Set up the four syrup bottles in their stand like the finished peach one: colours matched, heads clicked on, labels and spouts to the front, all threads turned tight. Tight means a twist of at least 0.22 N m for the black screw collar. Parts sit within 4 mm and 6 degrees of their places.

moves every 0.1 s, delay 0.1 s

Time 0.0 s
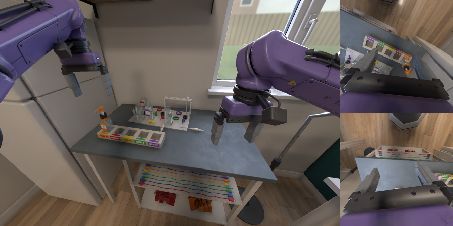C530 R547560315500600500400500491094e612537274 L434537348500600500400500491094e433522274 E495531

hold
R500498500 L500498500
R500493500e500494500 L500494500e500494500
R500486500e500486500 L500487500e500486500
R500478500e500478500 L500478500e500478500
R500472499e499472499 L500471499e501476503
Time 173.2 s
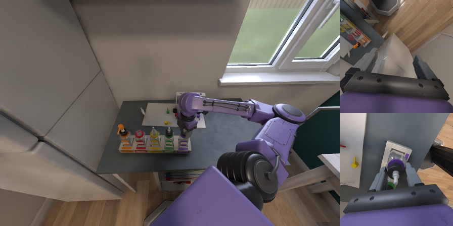C546 R521629340500600500566500425047e603578322 L402534260500600500421500438094e408518186 E462546

R500500500500427500500
R500499500501427500500
R500500500501427500500
R500500500500427500500
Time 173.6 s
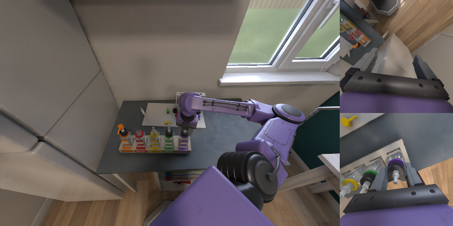C546 R521629340500600500600500497047e603578322 L402534260500600500421500438094e408518186 E462546

R500500500500427500500
R500500500500427500500
R500500500500429500500
R500500500500434500500
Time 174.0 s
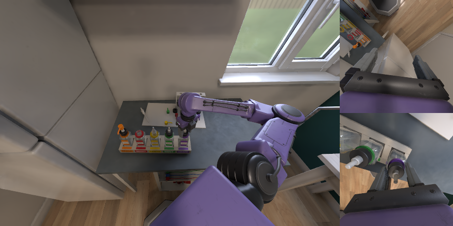C546 R521629340500600500570500571047e603578322 L402534260500600500421500438094e408518186 E462546

R500500500500448500482
R500500500500468500500
hold
hold
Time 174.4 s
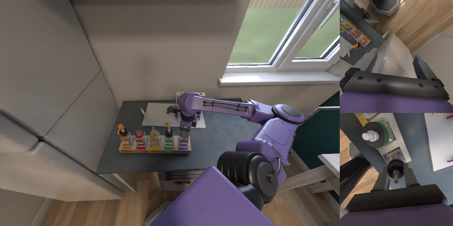C546 R521629340500600500523500597037e603579322 L402534260500600500421500438094e408518186 E462546

R500500500500509500491
R500500500500527500500
R500500500500545500500
R500500500500559500500
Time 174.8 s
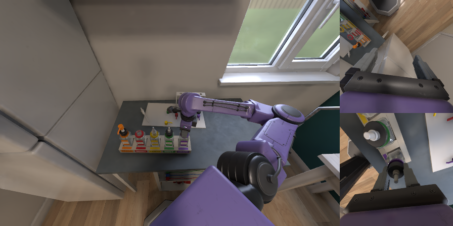C546 R521629340500600500536500593037e603578322 L402534260500600500421500438094e408518186 E462546

R500500500500567500500
R500500500500570500500
R500500500500571500500
R500500500500572500500
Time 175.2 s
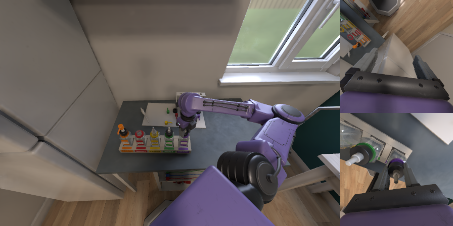C546 R521629340500600500589500545037e603578322 L402534260500600500421500438094e408518186 E462546

R500500500500572500500
R500500500500572500500
R501501500500572500500
R501501500500572500500
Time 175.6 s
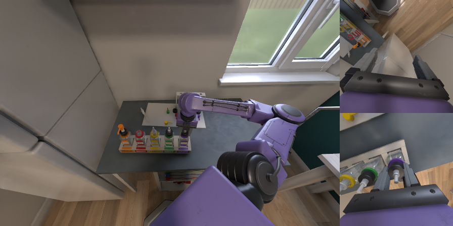C546 R521629340500600500594500467037e603578322 L402534260500600500421500438094e408518186 E462546

R501501500500572500500
R501501500500572499500
R501501500500572499500
R501500500500571499500
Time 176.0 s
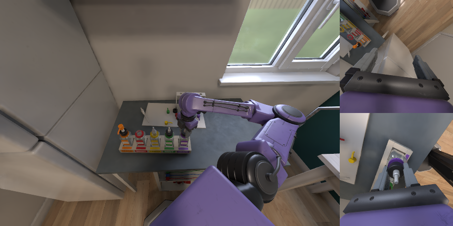C546 R521629340499600500541500409037e604578322 L402534260500600500421500438094e408518186 E462546

R501500500500571499500
R501500500500571499500
R501500500500572499500
R501500500499572499500
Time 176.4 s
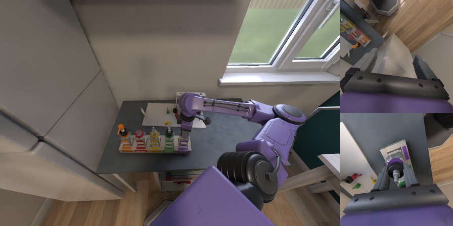C546 R521629340499600500463500407037e604578322 L402534260500600500421500438094e408518186 E462546

R501500500499572499500
R501500499499572499500
R501500499500569499500
R501500499500565499500
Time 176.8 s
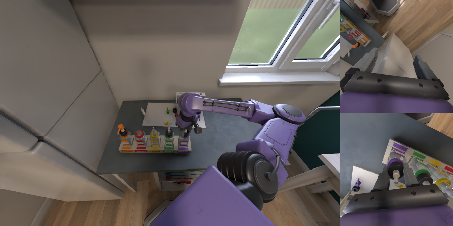C546 R521629340499600500407499463037e603578322 L402534260500600500421500438094e408518186 E462546

R501500499500551500500
R501500499499532500500
hold
hold
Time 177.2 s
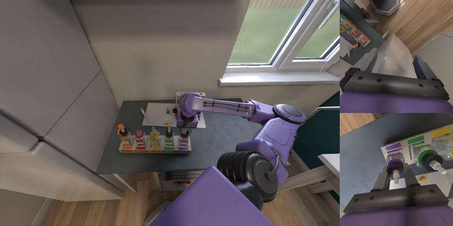C546 R521629340499600500401499515037e604578322 L402534260500600500421500438094e408518186 E462546

hold
hold
R501500499500504499500
R501500499500507499500
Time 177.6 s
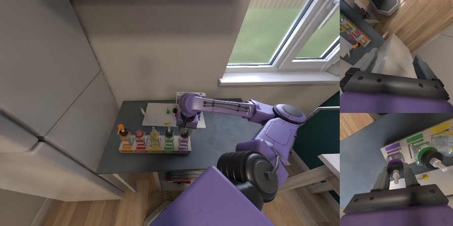C546 R521629340499600500402499518037e604578322 L402534260500600500421500438094e408518186 E462546

R501500499500507499500
hold
hold
hold
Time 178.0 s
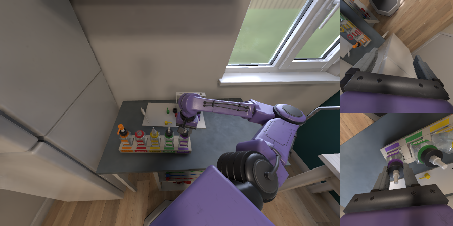C546 R521629340499600501403499523037e604578322 L402534260500600500421500438094e408518186 E462546

R501500499499501499512
hold
hold
hold
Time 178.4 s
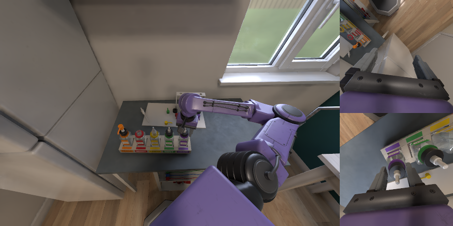C546 R521629340500600500403500524049e603578322 L402534260500600500421500438094e407518186 E462546

hold
hold
R500485503501499500500
R499472510502499500500
R496465532505496501500
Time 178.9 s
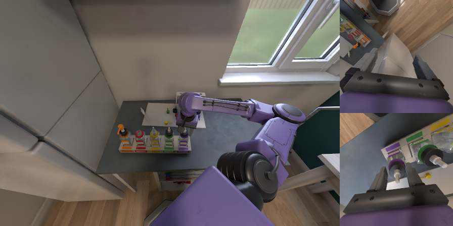C546 R521626341500600501403500523049e603577323 L402534260500600500421500438094e407518186 E462546

R493470555508493501500
R490488575510490501500
R489507584512489500506
R490522587512489499500
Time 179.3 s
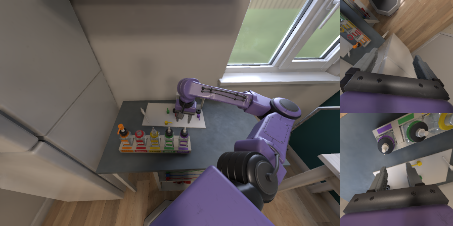C546 R518620361498600510401497514055e598573328 L402534260500600500421500438094e408518186 E462546

R490530587513488499500e476495522
R490534586514488499500e474499522
R490536585514488499500
R490539584514489499500
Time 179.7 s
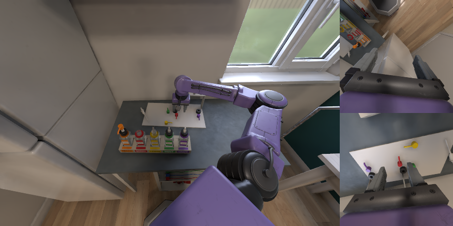C546 R515630389498597522400497501055e589571335 L402534260500600500421500438094e408518186 E462546

R491543581513489499500
R492546570512491499500
R494546556510492499500
R496539537507495499500
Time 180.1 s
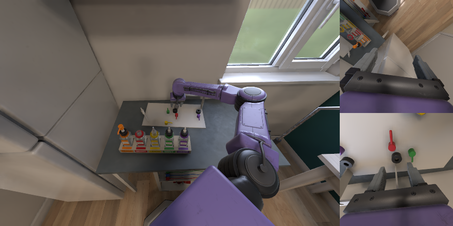C546 R511644413496594533400499490055e577573342 L402534260500600500421500438094e408518185 E462546

R498530521
R499519509503499500500
R500512503
hold
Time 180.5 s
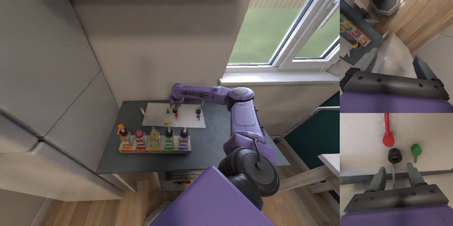C546 R511652418496593537401500488055e572575344 L402534260500600500421500438094e407518186 E462546

hold
hold
hold
hold
R500509498e501507500 Le504503502
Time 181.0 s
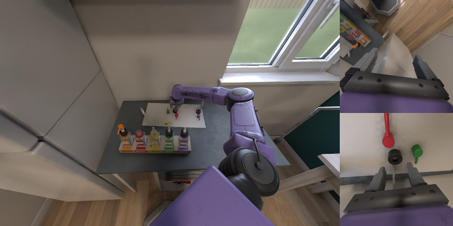C546 R511653418495593537401500488055e572575344 L402534260500600500421500438094e407518186 E462546

R500517497
R500521497
R500518498
R500513499
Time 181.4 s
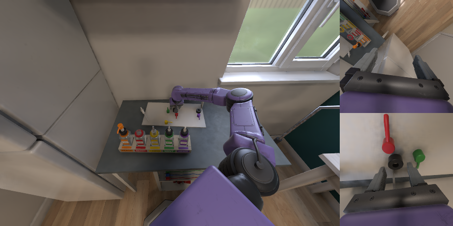C546 R511657417495593537401500488055e572576344 L402532260500600500421500438094e408517186 E462546

R500509499500499500500
hold
hold
hold
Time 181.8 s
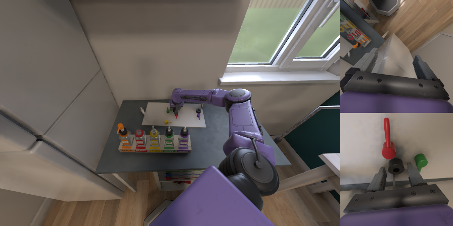C546 R511659417495593537401500487055e571577344 L402532260500600500421500438094e409517186 E462546

hold
R500500500500500500478
hold
hold
hold
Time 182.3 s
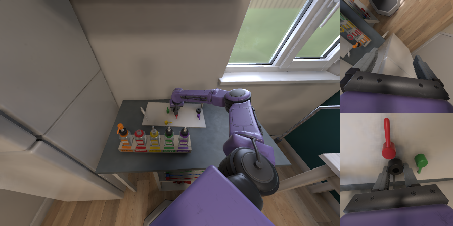C546 R511659417495593537401500487038e571577344 L402532260500600500421500438094e408517186 E462546

R499497499
R498486497499496498500
R496473491498490495500
R492461479495475489500
R487456466492460483500e507487497
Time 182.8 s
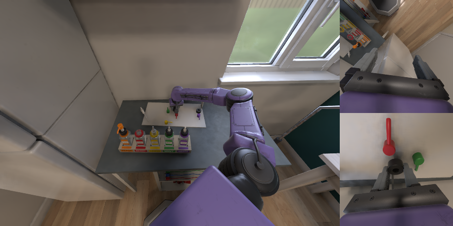C546 R510654416496593536402503481038e572575344 L402532260500600500421500438094e408517186 E462546

R484457457490448480500e504487498
R482462453489442479500e501490499
R482467452488440480500e496489501
R481469452487439482500e493490502
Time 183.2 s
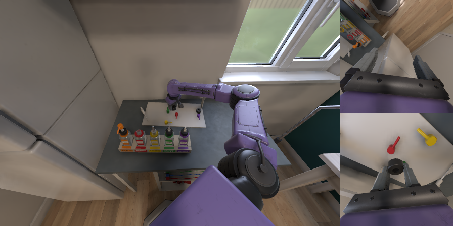C546 R504639401500597523436518425038e574570343 L402532260500600500421500438094e409517186 E462546

R481471452486438484500e491492503
R481471451485438487500
R481472451484438489500
R482472451483438491500
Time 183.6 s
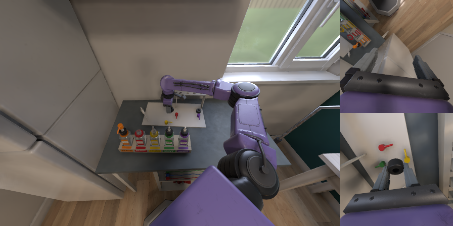C546 R499630385504599509501509400038e572568344 L402532260500600500421500438094e408517186 E462546

R482472451483437493500
R481471451482437495500e484493504
R481471451481438498500e484495504
R481471451480438500500e483496504
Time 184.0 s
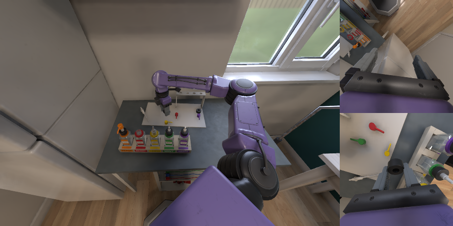C546 R493621369510599495565490425038e567565345 L402532260500600500421500438094e409517186 E462546

R481472452480438503500e481495504
R481473452479439505500e480495504
R481475451479439507500e479497504
R482478452478441509500e479500504
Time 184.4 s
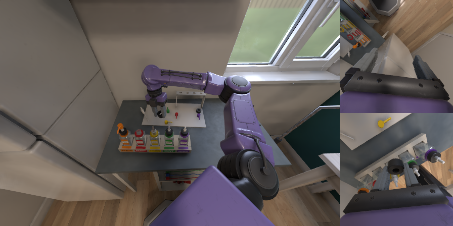C546 R487612354514597481598483487038e561563346 L402532260500600500421500438094e409517186 E462546

R484485456480446510500e480504504
R486493462482455509500e482508504
R490503473486468507500
R494509483491480505500
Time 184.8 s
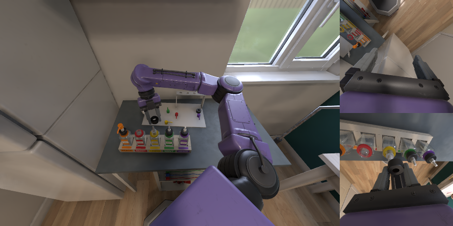C546 R482608341518593470590496542038e555565348 L402532260500600500421500438094e409517186 E462546

R497510492495490503500
R499508497
hold
R500502500
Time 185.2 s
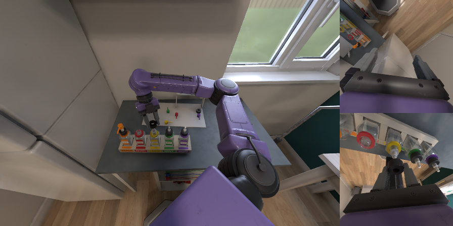C546 R481611338519593467586500550038e554567348 L402532260500600500421500438094e408517186 E462546

hold
hold
R500508500
R500516499
R500522499
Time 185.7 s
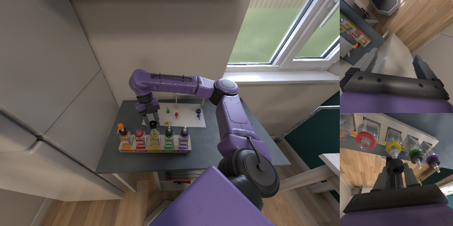C546 R481612339519593467586500550038e554569348 L402532260500600500421500438094e408517186 E462546

R500522500
R500520500
R500518500
R500517500
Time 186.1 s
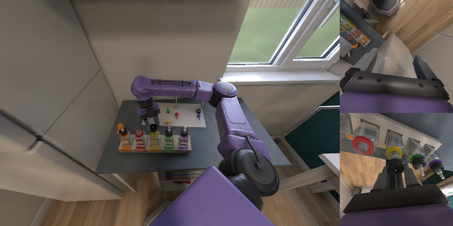C546 R481619338519592467587500550038e554572348 L402532260500600500421500438094e408517186 E462546

R500515500
R500511500
hold
hold
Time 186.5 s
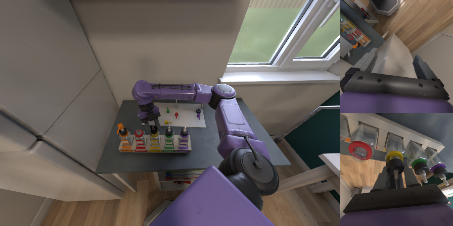C546 R481624338519593467587500550038e554574348 L402532260500600500421500438094e408517186 E462546

hold
R500500500500500500510
R500500500500500500509
hold
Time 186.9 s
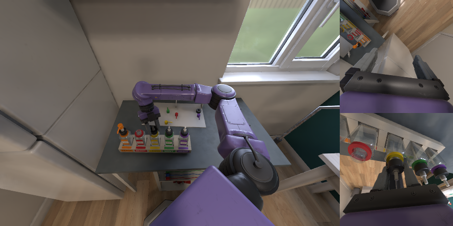C546 R481624338519593467586500550048e554574348 L402532260500600500421500438094e408517186 E462546

hold
R500500500501498501500
R500500501504489506500
R499501502508478512500e509512498
R498502504513463519500
